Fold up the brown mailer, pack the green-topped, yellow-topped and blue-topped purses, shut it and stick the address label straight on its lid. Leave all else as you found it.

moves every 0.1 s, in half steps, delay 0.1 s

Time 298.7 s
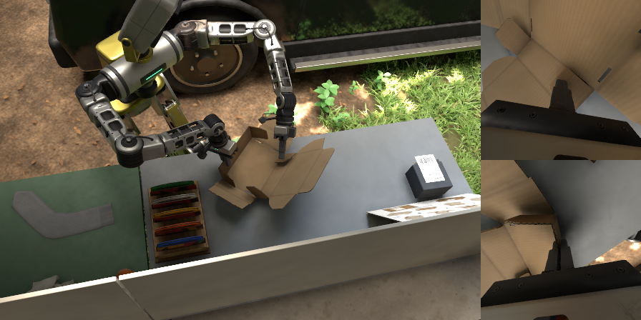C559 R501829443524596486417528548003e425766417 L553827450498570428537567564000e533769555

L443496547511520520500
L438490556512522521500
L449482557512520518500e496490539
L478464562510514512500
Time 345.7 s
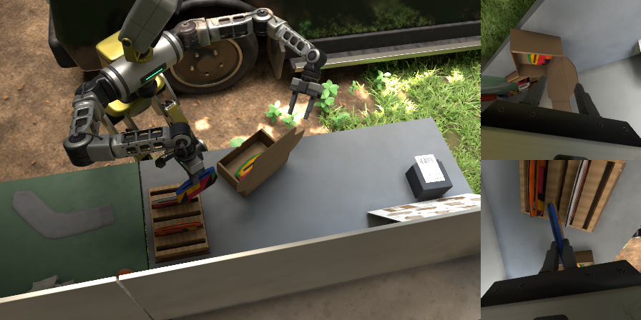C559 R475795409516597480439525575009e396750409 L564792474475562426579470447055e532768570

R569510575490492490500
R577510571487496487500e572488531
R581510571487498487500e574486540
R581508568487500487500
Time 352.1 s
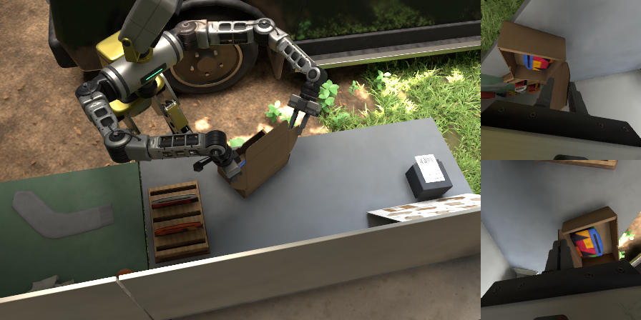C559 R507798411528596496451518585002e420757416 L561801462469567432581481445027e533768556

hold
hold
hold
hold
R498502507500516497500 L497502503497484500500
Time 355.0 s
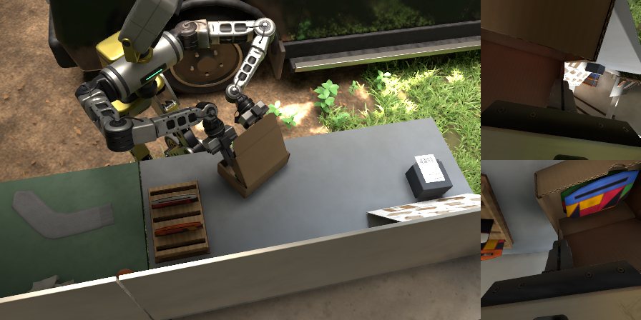C559 R505806430545575451576497566002e421748420 L543809464570523433569503573002e534774563

R495508507493500495522 L497510505495500494500
R484480516498496501500
R467448535497490505500
R463434540493484511500
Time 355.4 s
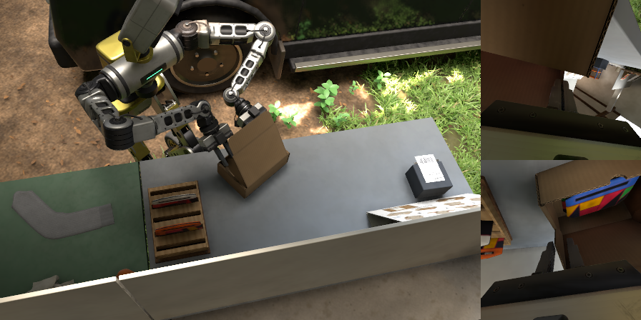C559 R501802434550569448573499569024e418744421 L542810465571515431569503572002e534778564

R477438535488478517500e480456516
R487444529487474521500e485458520
R492444528487472521505
R492442528485472520500
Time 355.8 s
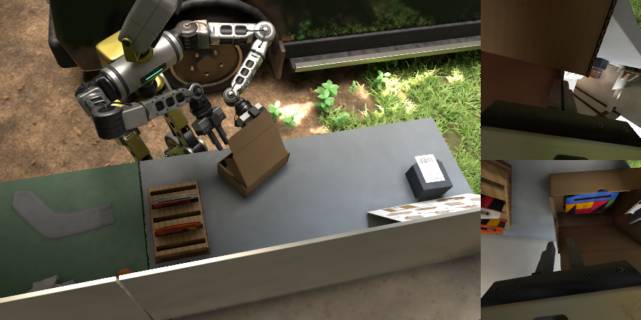C559 R497791440550571450560513579024e415737423 L542810465571515431569503572002e534778564

R492444525485472520500
R501452520485472520500
R512460511485472520506
R524468504485472520500
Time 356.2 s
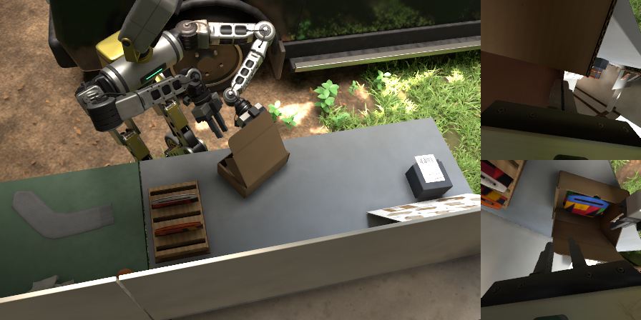C559 R497779446549573453536532588035e413731427 L542810465571515431569503572002e534778564

R532474497485472520500
R535480495485472520500
R533478493485470520507
R533478496485470520500
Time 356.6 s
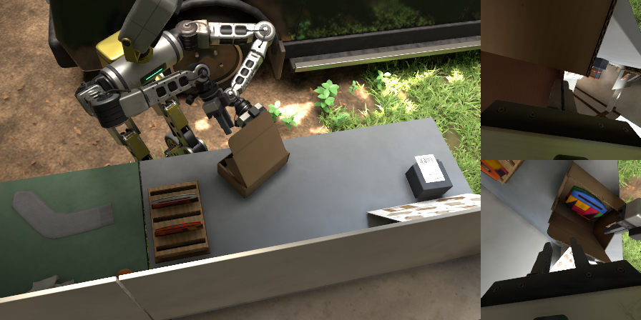C559 R503774445548575455514544589042e416731429 L542810465571515431569503572002e534778564

R533478496485472520500
R533478496485472520500e522496523
R533480493485472520508
R532488492485470520500
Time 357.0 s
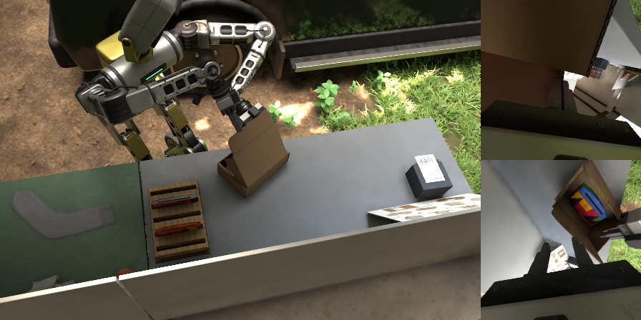C559 R511769444545578457485554583050e422731434 L542810465571515431569503572002e534778564

R532502492485470520500
R530514489484472518500
R528522487482472520500
R527524488485472520500
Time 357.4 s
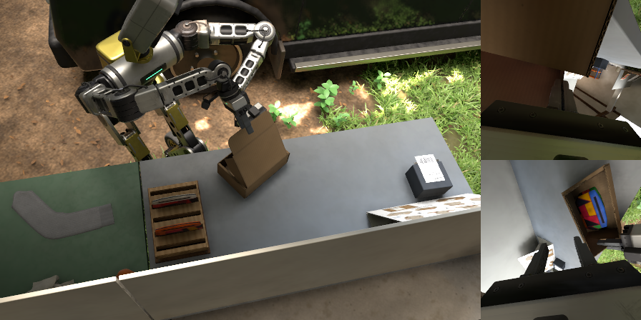C559 R517770442543580458462558572050e427733436 L542810465571515431569503572002e534778564

R527524488485472520500
R519518492490480513500
hold
R502500499498498501500
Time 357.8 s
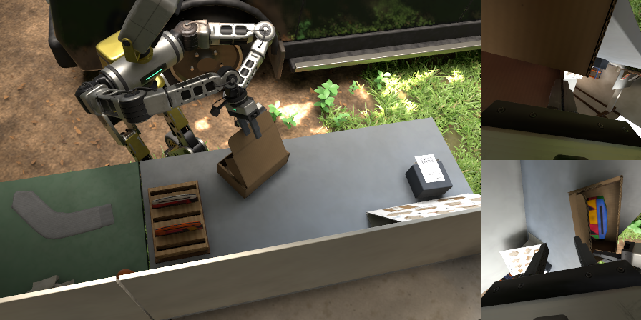C559 R522775440540581458444558559050e432737438 L542810465571515431569503572002e534778564

hold
hold
R489518512500498500500
R479534522500496500500
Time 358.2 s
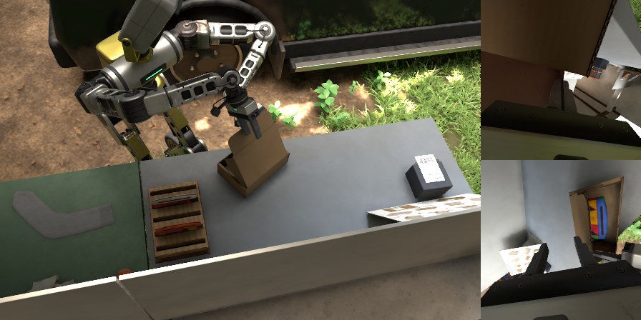C559 R521775440540581458444558558050e432737438 L542810465571515431569503572002e534778564

R478544521e487500485
R484550516e494504489
R494560505e502514490
R502566496e507522489
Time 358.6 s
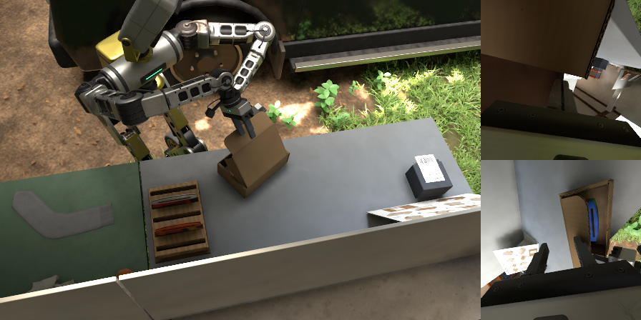C559 R517783445542581458443559557050e430737436 L542811465571515431569503572002e534778563

R506564492500500500500e510524490
R508558491e511524491
R516552484e515526496
R524544475500500500480
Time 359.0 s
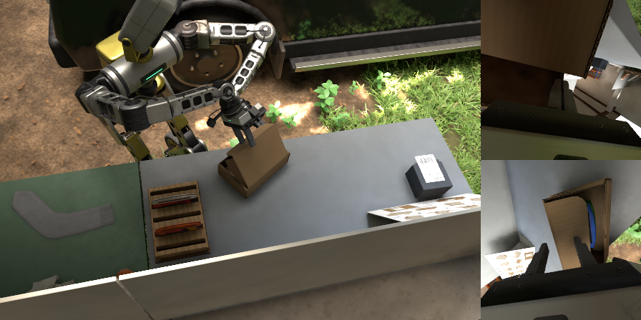C559 R519794443542581458443559557049e431741434 L542811465571516432569503572002e534778563

R527528473
R522510474
R514506486500500500490 L496498498
R506502492500502500470 L496500498496504501500
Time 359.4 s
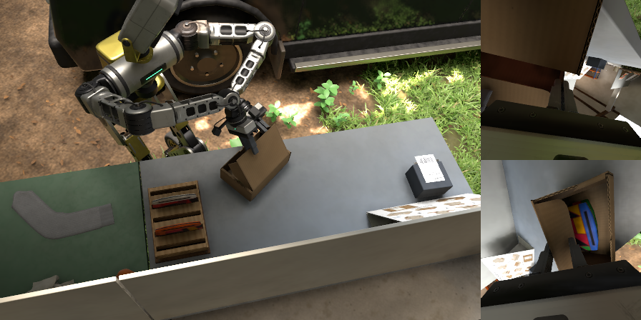C559 R523798438542581459443559557024e434746433 L543811465572517433568501573003e534778563

hold
hold
hold
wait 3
L497498500498502501522
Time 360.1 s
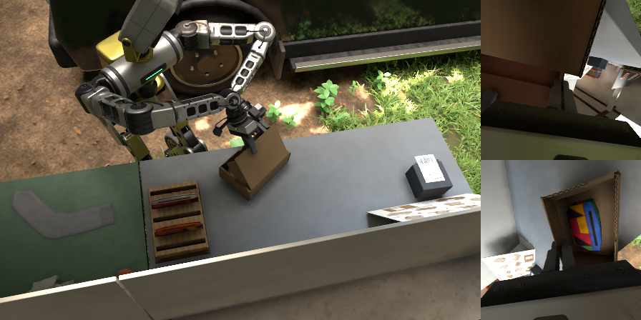C559 R523798438541581458443559557007e434746434 L543811465572516432569502573002e534778563

hold
hold
hold
L489500515500500503500
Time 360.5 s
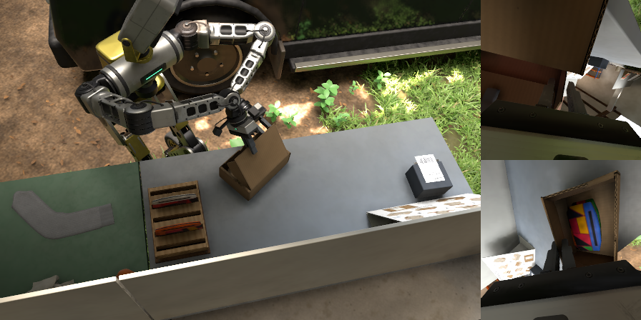C559 R523798438541581458443559557007e434746434 L542810465571515431569502572024e534778563

L466494541501500504500
L470492555506500511500
L502498553514498520500
Re502504499 L527500545517498527516e483470571
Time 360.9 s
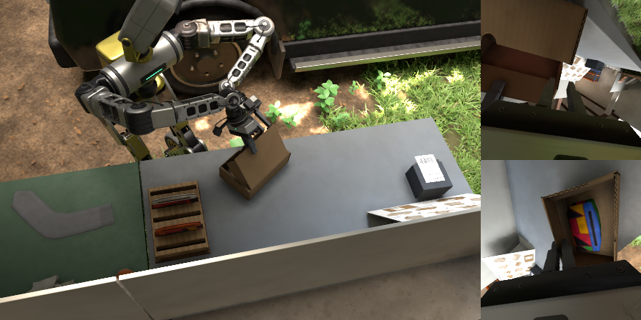C559 R523798438541581458443559557007e434746434 L537809473570522432569504572024e533778570

L534502542517498530500e479470566
L536506535518500532515
L539510522518502532500
L540514508518502532515
